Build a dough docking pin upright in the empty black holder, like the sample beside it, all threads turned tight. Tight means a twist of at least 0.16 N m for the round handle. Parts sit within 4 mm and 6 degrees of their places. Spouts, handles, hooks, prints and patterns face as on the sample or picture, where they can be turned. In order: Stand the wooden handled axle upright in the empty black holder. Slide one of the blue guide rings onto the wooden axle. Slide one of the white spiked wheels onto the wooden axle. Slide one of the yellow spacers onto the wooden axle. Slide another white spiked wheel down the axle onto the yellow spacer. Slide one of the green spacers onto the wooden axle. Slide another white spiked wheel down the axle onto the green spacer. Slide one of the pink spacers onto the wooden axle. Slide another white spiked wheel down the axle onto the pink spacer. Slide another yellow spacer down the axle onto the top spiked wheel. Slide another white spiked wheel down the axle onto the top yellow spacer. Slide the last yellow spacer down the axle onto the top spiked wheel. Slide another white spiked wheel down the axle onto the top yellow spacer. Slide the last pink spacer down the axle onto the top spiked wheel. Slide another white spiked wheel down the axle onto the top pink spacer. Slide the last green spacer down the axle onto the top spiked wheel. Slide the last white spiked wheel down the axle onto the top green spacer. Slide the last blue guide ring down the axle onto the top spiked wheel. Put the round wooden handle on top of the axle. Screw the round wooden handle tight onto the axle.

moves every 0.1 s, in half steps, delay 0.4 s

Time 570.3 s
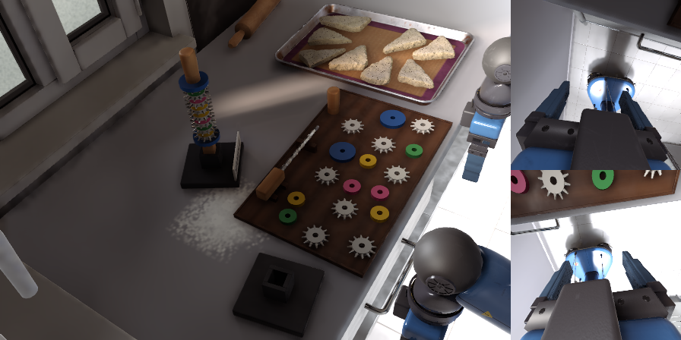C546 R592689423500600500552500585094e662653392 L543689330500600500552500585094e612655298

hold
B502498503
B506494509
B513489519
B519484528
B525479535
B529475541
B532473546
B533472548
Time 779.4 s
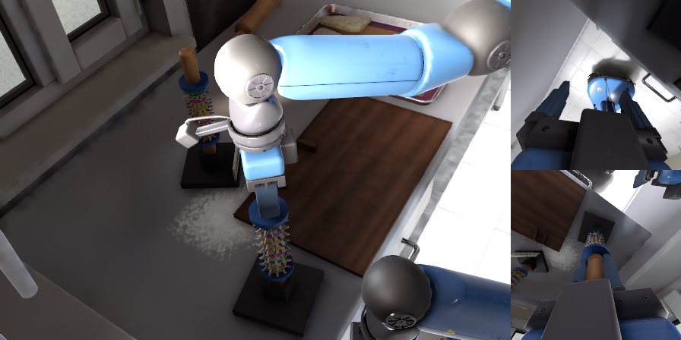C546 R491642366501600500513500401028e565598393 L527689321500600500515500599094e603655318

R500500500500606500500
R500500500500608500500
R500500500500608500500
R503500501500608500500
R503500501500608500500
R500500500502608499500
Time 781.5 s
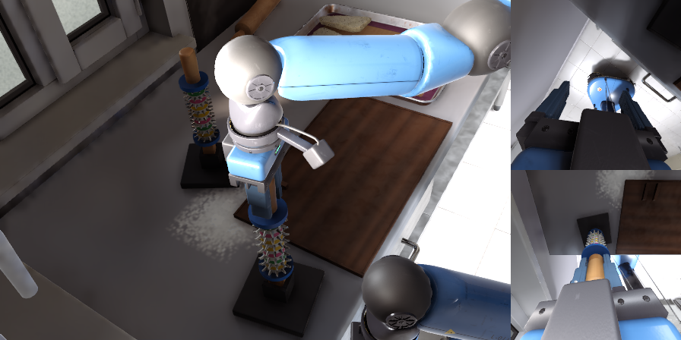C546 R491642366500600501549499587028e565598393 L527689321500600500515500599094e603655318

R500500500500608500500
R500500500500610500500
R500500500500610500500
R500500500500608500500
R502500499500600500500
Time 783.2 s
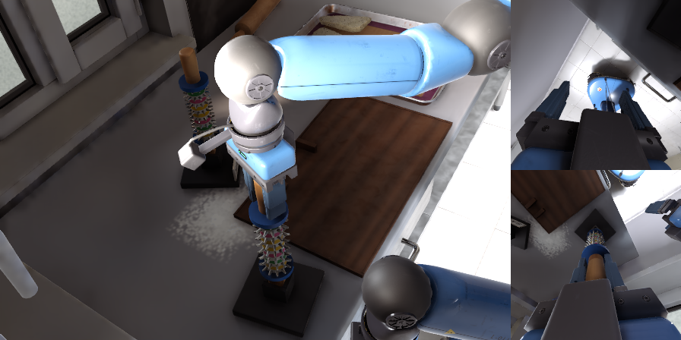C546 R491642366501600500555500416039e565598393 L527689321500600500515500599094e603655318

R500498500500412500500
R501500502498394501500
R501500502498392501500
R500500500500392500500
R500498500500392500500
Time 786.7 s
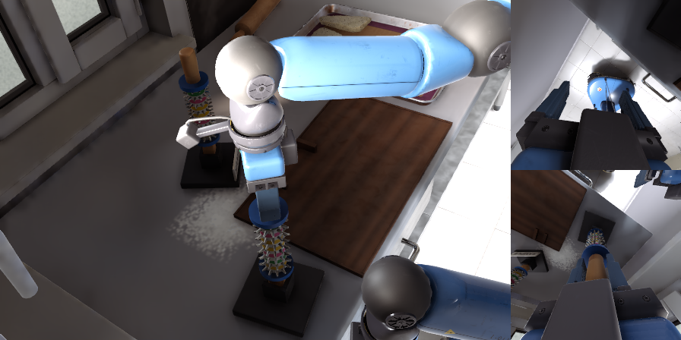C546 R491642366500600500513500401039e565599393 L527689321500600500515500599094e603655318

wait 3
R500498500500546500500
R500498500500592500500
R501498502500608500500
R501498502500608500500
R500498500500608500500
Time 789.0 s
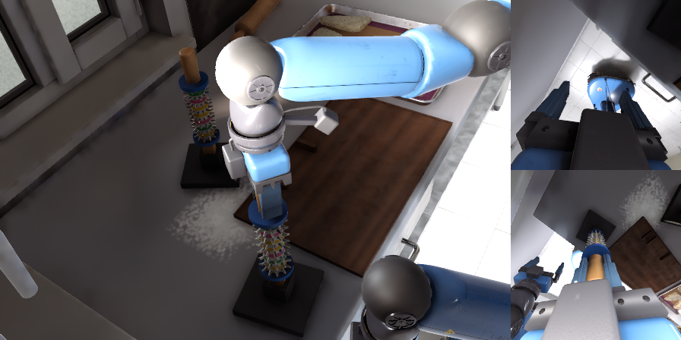C546 R491643366500600500479500598028e565599393 L527689321500600500515500599094e603655318

R500500500500610500500
R500500500500608500500
R502500499500608500500
R502500499500608500500
R500500500500608500500
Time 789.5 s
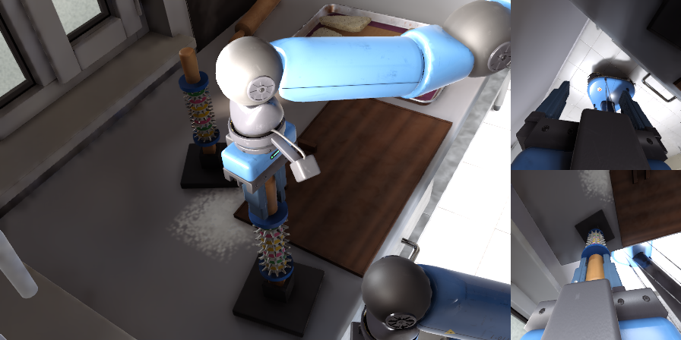C546 R491643366500600500573500568028e565599393 L527689321500600500515500599094e603655318

R500500500500608500500
R500500500500610500500
R502500499500602500500
R502500499500562500500
R500500500500520500500
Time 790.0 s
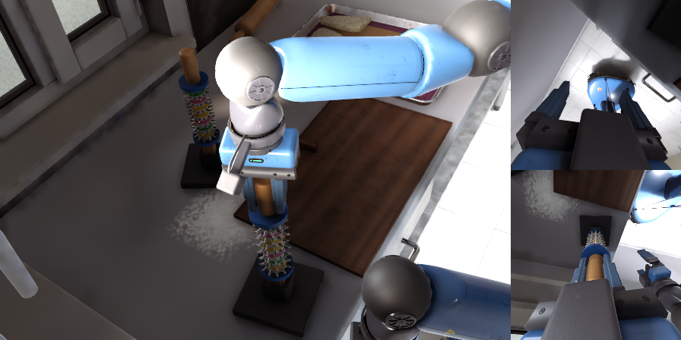C546 R491643366500600500596500472028e565598393 L527689321500600500515500599094e603655318

hold
hold
hold
R500500500500500500511
hold
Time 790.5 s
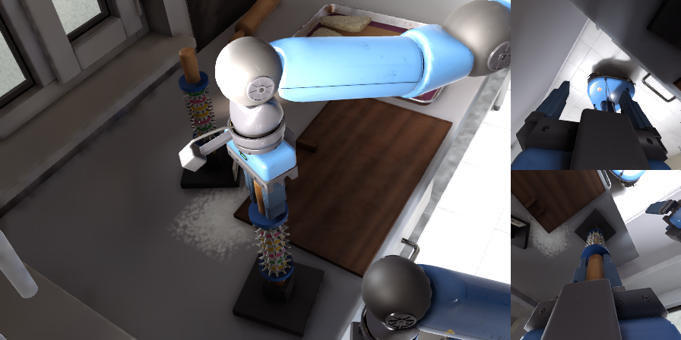C546 R491643366500600500555500417028e565598393 L527689322500600500515500599094e603655318

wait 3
R502498499
R503498501500494500500
R501498502500454500500
R500500500500412500500
R500500500498396501500
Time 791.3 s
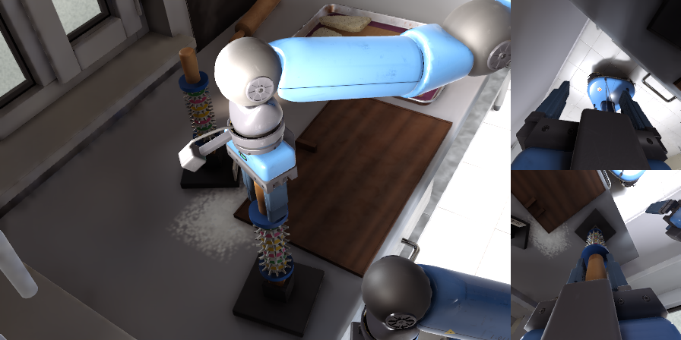C546 R491643366500600500555500417039e565598393 L527689321500600500515500599094e603655318

R502500499498392501500
R500498500500392500500
R500498500500392500500
R500498500500392500500
R503500501500392500500
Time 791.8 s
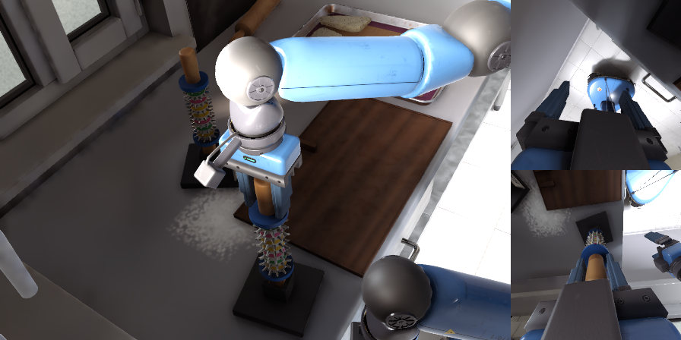C546 R491643366500600500591500458039e565599393 L527689321500600500515500599094e603655318

R502498499500392500500
R500500500500392500500
R500498500500392500500
R500500500500392500500
R500500500500392500500
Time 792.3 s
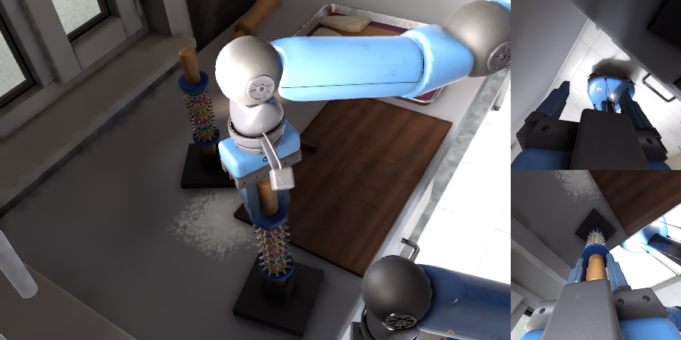C546 R491643366500600500582500557039e565599393 L527689321500600500515500599094e603655318

R501500502500392500500
R501500502500392500500
R502500499500392500500
R502498499500390500500
R500498500500390500500
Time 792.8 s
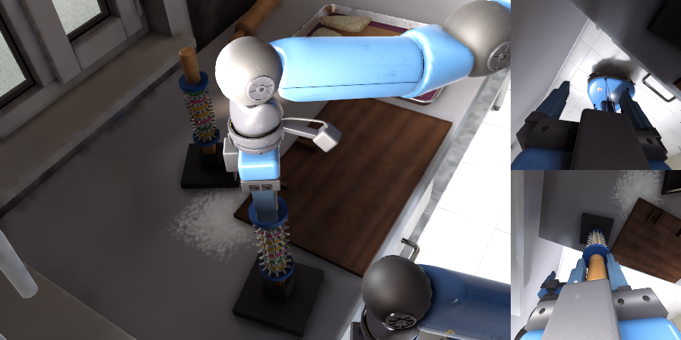C546 R491643366500600500493500600039e565599393 L527689321500600500515500599094e603655318

R500500500500392500500
R500500500500392500500
R502500499500392500500
R500498500500392500500
R501498502500392500500
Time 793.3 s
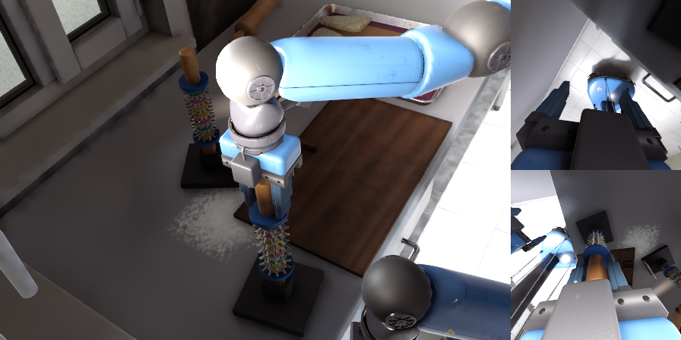C546 R491643366500600500410500544039e565599393 L527689321500600500515500599094e603655318

R501498502500392500500
R502500499500392500500
R502500499500392500500
R500500500498392501500
R500500500498400501500
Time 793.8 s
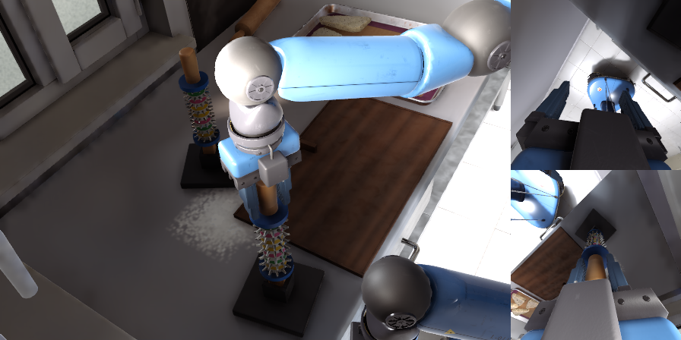C546 R491643366500600500417500445039e565598393 L527689321500600500515500599094e603655318

R500500500500438500500
R500498500500478500500
hold
R501500502500500500461
hold
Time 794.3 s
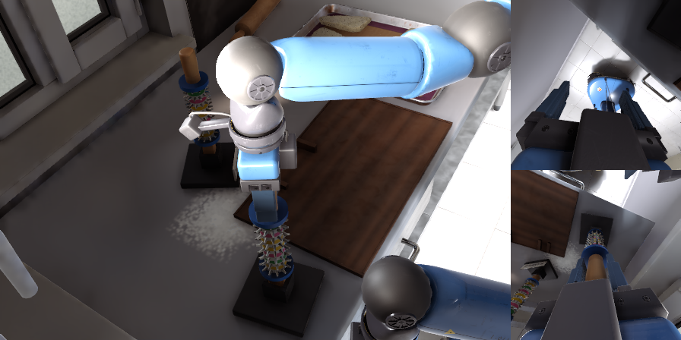C546 R491643366500600500503500400039e565599393 L527689321500600500515500599094e603655318

hold
hold
hold
hold
hold
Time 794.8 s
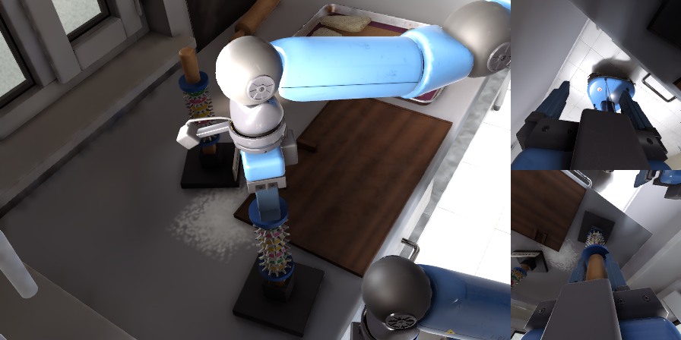C546 R491643366500600500513500401030e565599393 L527689321500600500515500599094e603655318

hold
R502498499500548500500
R502498499500594500500
R500498500500606500500
R500498500500608500500
R502498499500608500500
R502498499500608500500
R500498500500608500500
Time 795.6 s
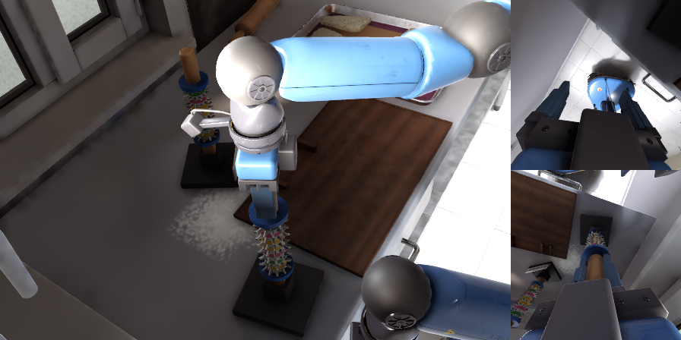C546 R491643366500600500477500403028e565599393 L527689321500600500515500599094e603655318

R500498500500608500500
R500500500500608500500
R502500499500610500500
R502500499500610500500
R500500500500608500500
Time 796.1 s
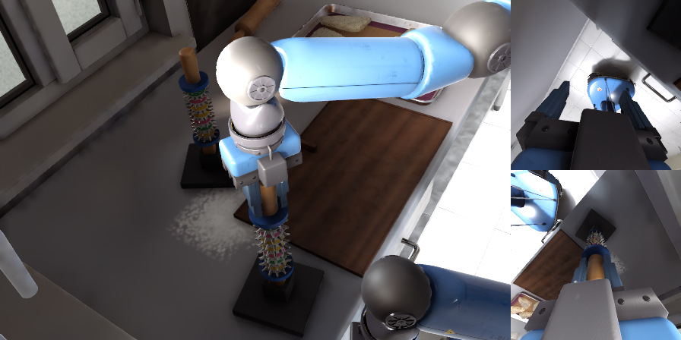C546 R491643366500600500405500469028e565599393 L527689321500600500515500599094e603655318

R500500500500608500500
R500500500500608500500
R500500500500608500500
R500500500500610500500
R500500500500608500500
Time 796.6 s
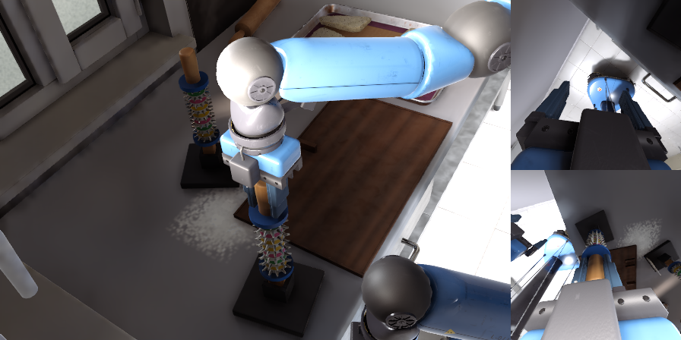C546 R491643366500600500426500567028e565599393 L527689321500600500515500599094e603655318

R500500500500608500500
R500500500500608500500
R502500499500608500500
R502500499500608500500
R500500500500610500500
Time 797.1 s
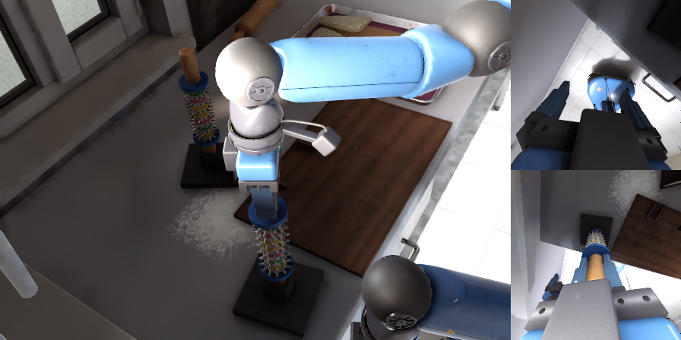C546 R491643366500600500520500598028e565598393 L527689321500600500515500599094e603655318

R501500502500610500500
R501500502500608500500
R500500500500608500500
R502500499500608500500
R502500499500608500500
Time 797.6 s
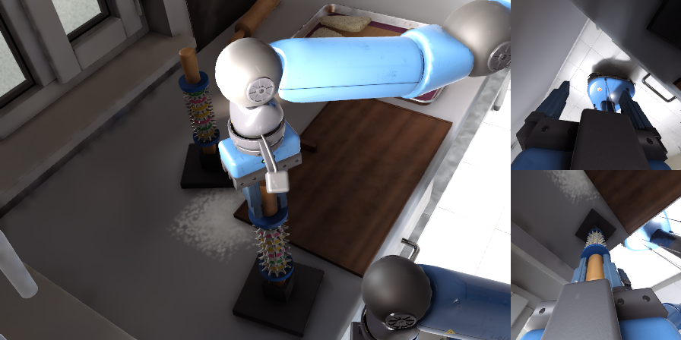C546 R491643366500600500595500532028e565598393 L527689321500600500515500599094e603655318

R500500500500602500500
R500500500500562500500
R500500500500520500500
R502500499500504500500
hold
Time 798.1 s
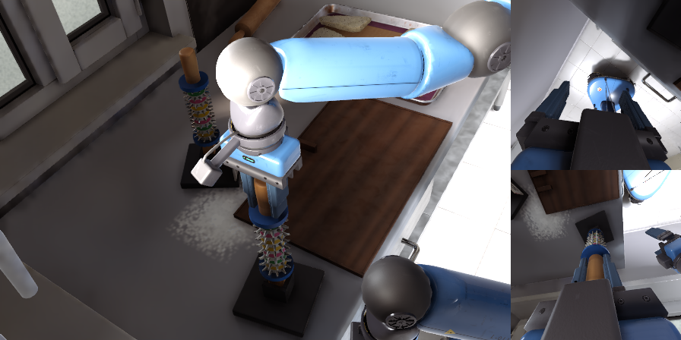C546 R491643366500600500576500435028e565599393 L527689321500600500515500599094e603655318

hold
hold
hold
hold
hold
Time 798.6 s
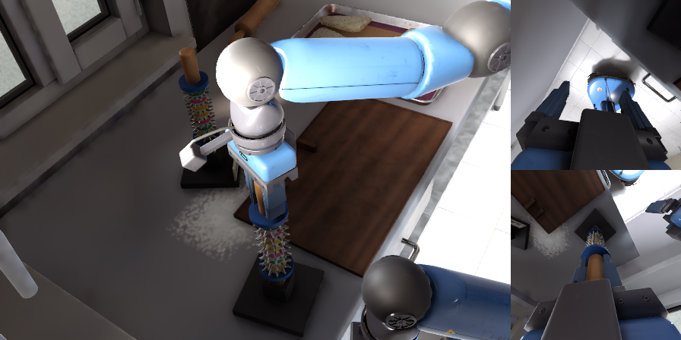C546 R491643366500600500555500416028e565599393 L527689321500600500515500599094e603655318

hold
R500500500500500500511
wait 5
R503500501500476500500
R503500501500432500500
R500498500500402500500
R500498500500394500500
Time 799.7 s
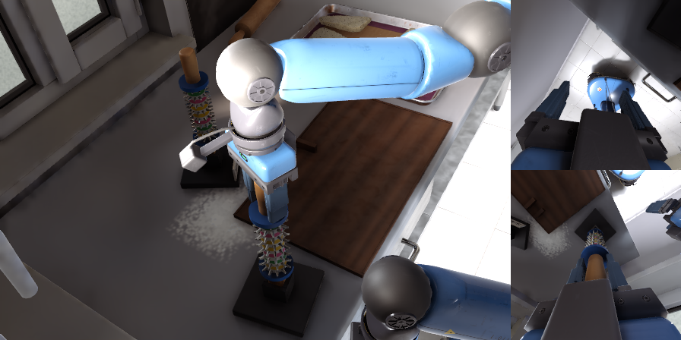C546 R491643366500600500555500416039e565599393 L527689321500600500515500599094e603655318

R500500500500394500500
R500500500500394500500
R500498500500394500500
R500498500500394500500
R500498500499394498500
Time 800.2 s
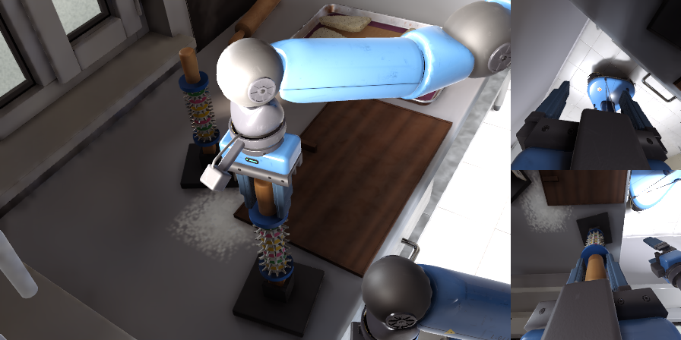C546 R491643366500600500594500466039e565599393 L527689321500600500515500599094e603655318

R500500500499394498500
R503500501500394500500
R503500501500394500500
R500500500500394500500
R500498500500392500500
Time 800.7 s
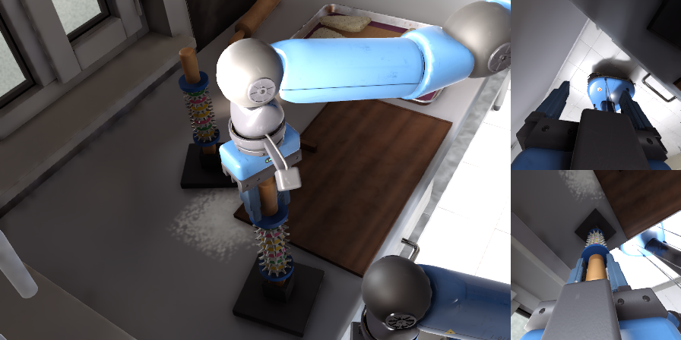C546 R491643366500600500578500563039e565599393 L527689321500600500515500599094e603655318

R502500499500394500500
R502500499500394500500
R500500500500394500500
R500498500500394500500
R500498500500394500500
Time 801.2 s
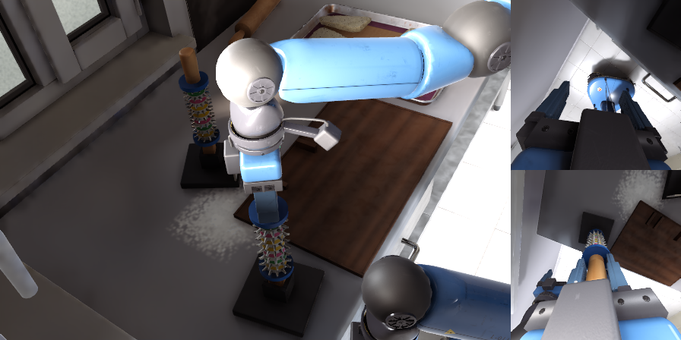C546 R491643366500600500487500599039e565599393 L527689321500600500515500599094e603655318

R500498500500392500500
R501500502500392500500
R501500502500394500500
R500500500500394500500
R500498500500394500500
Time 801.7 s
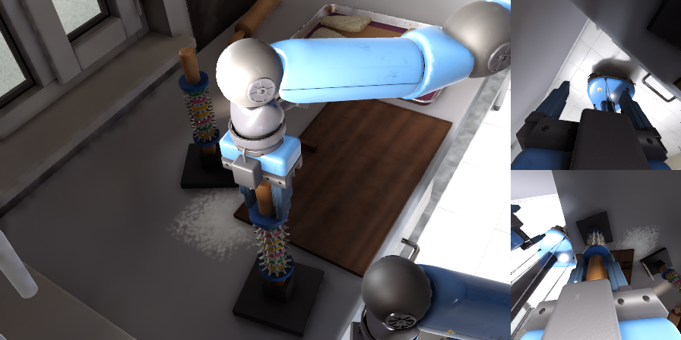C546 R491643366500600500409500541039e565599393 L527689321500600500515500599094e603655318

R502500499500394500500
R502500499500394500500
R502500499500394500500
R500498500500394500500
R500498500500418500500
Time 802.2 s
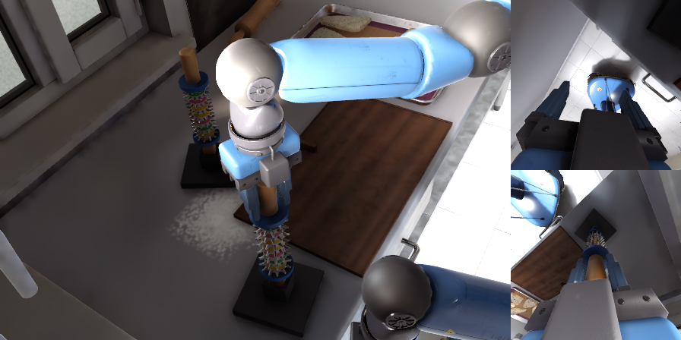C546 R491643366500600500418500443039e565599393 L527689321500600500515500599094e603655318

R500498500500462500500
hold
hold
R501500502500500500461
hold
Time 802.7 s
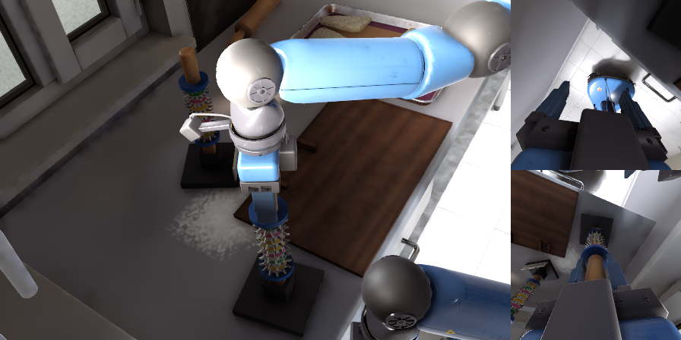C546 R491643366500600500498500400039e565599393 L527689321500600500515500599094e603655318

hold
hold
hold
hold
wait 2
R500500500500544500500
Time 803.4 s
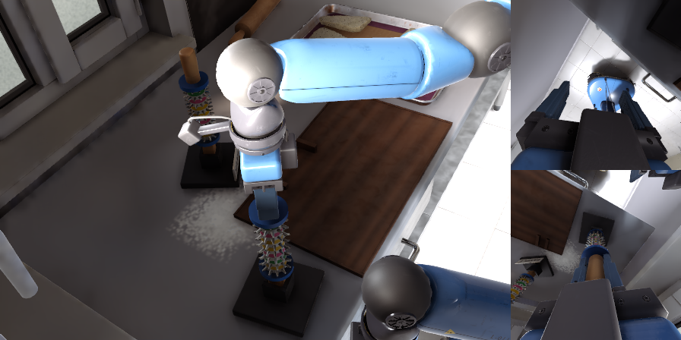C546 R491643366500600500502500400029e565599393 L527689321500600500515500599094e603655318

R500500500500588500500
R502500499500600500500
R502500499500602500500
R500500500500602500500
R500500500500602500500
R500500500500602500500
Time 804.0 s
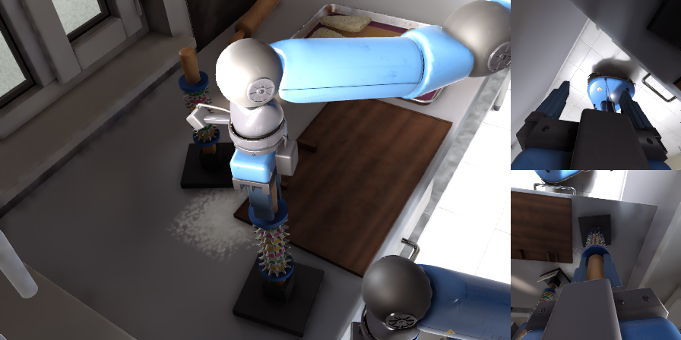C546 R491643366500600500461500408028e565599393 L527689321500600500515500599094e603655318

R500500500500602500500
R500500500500602500500
R500500500500604500500
R502500499500604500500
R502500499500602500500
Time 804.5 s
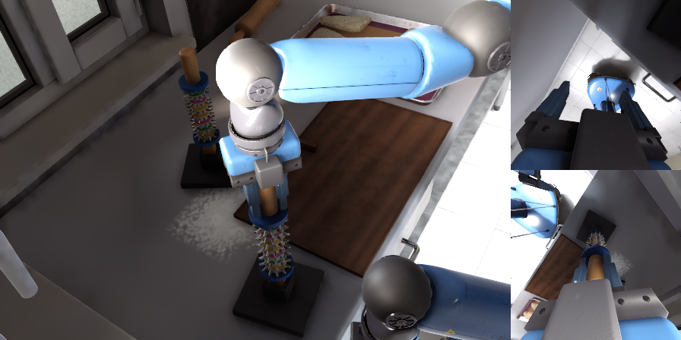C546 R491643366500600500402500481028e565599393 L527689321500600500515500599094e603655318

R500500500500602500500
R500500500500602500500
R500500500500602500500
R500500500500602500500
R500500500500602500500
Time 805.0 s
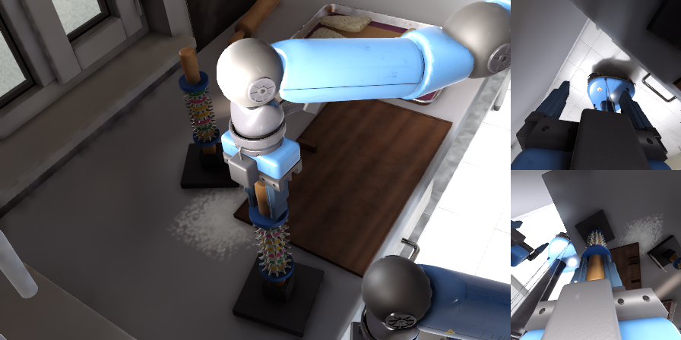C546 R491643366500600500430500572028e565599393 L527689321500600500515500599094e603655318

R502500499500600500500
R502500499500582500500
R500500500500564500500
R500500500499556498500
R500500500499556498500
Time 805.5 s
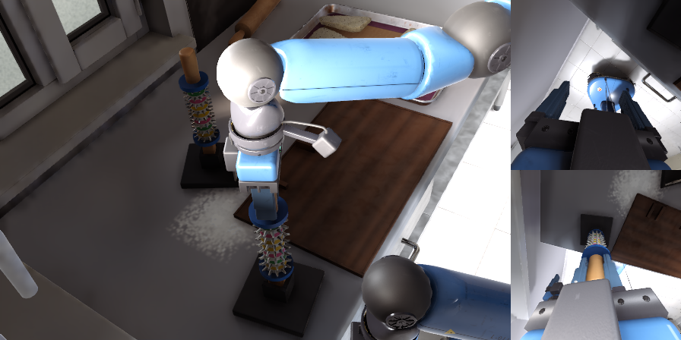C546 R491643366500600500521500598028e565599393 L527689321500600500515500599094e603655318

R502500499500556500500
R502500499500556500500
R500500500500558500500
R498500501500554500500
R500500500500534500500
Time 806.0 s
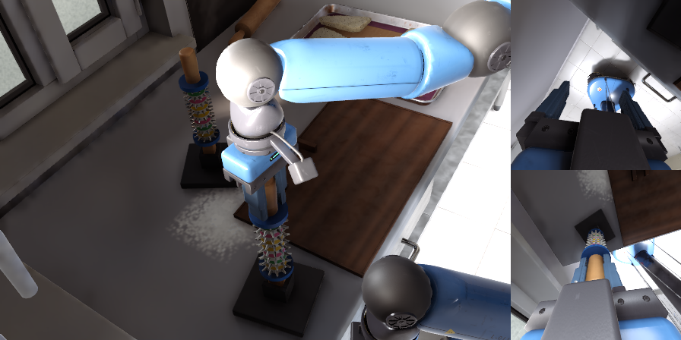C546 R491643366500600500572500569029e565599393 L527689321500600500515500599094e603655318

hold
hold
R500500500500502500522
hold
hold
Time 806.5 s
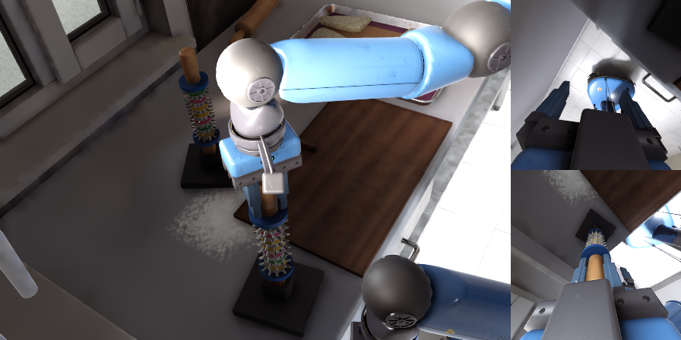C546 R491643366500600500593500536028e565599393 L527689322500600500515500599094e603655318

hold
hold
hold
hold
hold
R494492522500500500540
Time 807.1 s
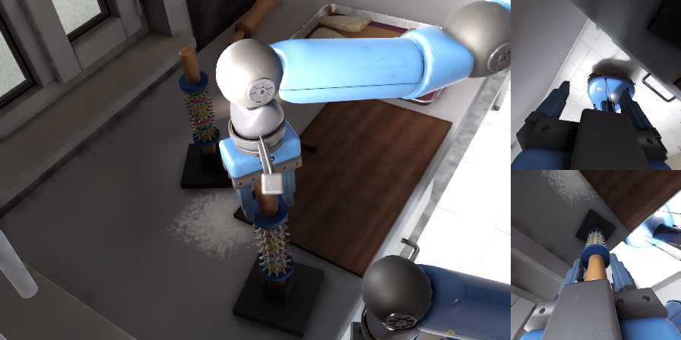C546 R491644366500600500594500535050e565599393 L527689321500600500515500599094e603655318

R487486546500500500540
R481484570499500503540
R480484587498500508540
R482484595495500512540
R487486596494500515529
R491488587494500515500
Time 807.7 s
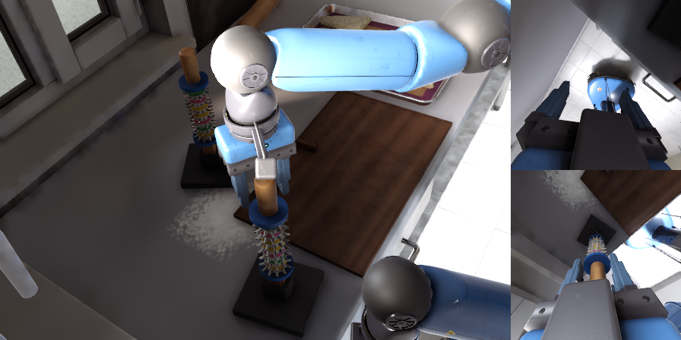C546 R489642373500600500594500535050e564599396 L527689321500600500515500599094e603655318

R492490573496500514500
R493494550499500510500
R496496530498500505500
hold
R499498503
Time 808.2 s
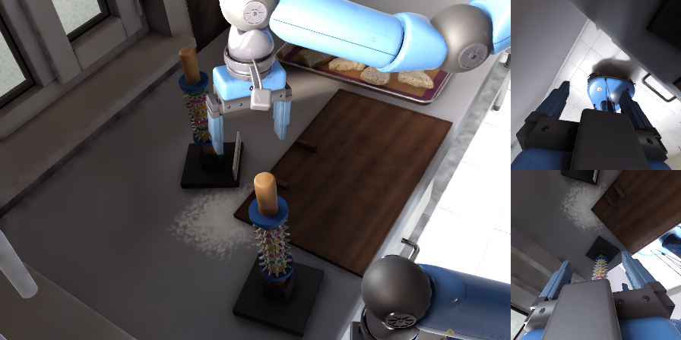C546 R485638398488599495593513535093e565609410 L527689322500600500515500599094e603655318

hold
hold
hold
hold
hold
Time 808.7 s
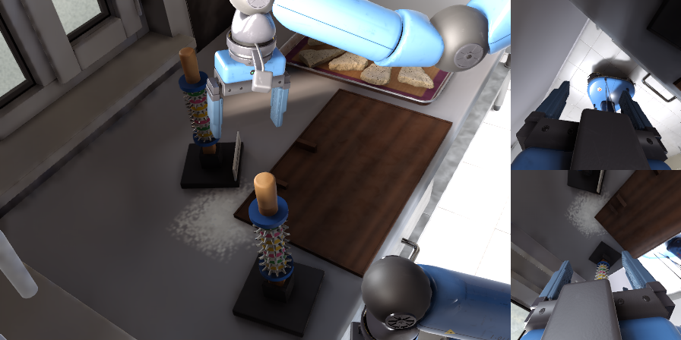C546 R484637403484598494592517535093e566612415 L527689321500600500515500599094e603655318

hold
hold
hold
hold
hold
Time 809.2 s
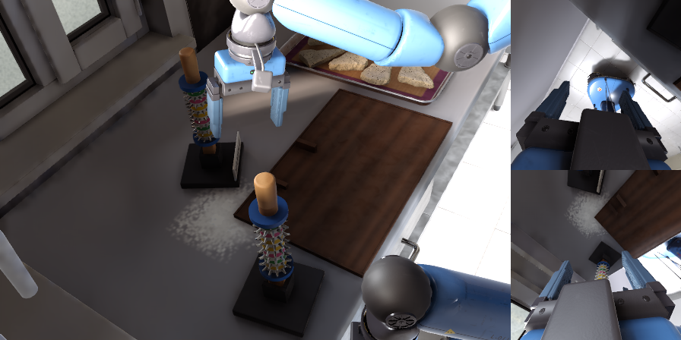C546 R484637403484599494592517535093e566612415 L527689322500600500515500599094e603655318

hold
hold
hold
hold
hold
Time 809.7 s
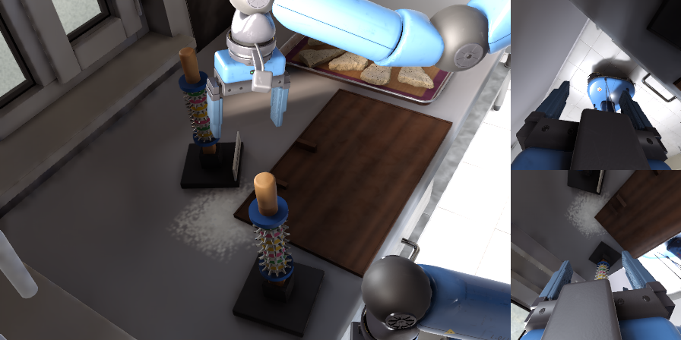C546 R484637403484599494592517535093e566612415 L527689321500600500515500599094e603655318

done
